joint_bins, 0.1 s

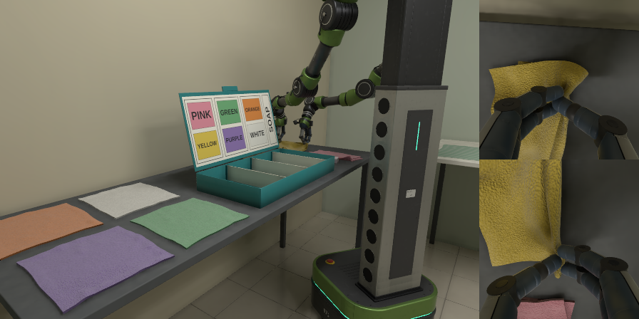R joints -28 31 50 39 -85 81, 541 97 46, 1 -1 -100, 52 -85 2, 0, tips 0 -6 142, 12 7 144, -12 8 144. L joints 2 33 46 37 -62 105, 690 194 44, 2 4 -100, 53 -85 -2, 0, tips 0 1 140, 12 -3 144, -12 -7 145. Torso joints 704. Base. Camera -1161 1046 399, 93 -29 -23, -30 -95 0

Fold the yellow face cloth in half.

129 129 125 128 129 126 0 128 128 128 128 128 128 128 128 128 127 131 121 129 132 126 0 128 128 128 128 128 128 128 128 128 128 128 128 128
